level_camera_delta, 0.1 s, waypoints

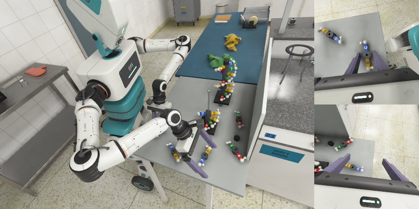R 81 668 338, 47 85 -24, -45 0 -89, 128. L -141 761 601, -18 91 -36, -89 0 46, 48. Base. Camera 780, -14 68 72, 98 20 0

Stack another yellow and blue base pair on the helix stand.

R500500501500499500500 L500500500500499500472 B500500500
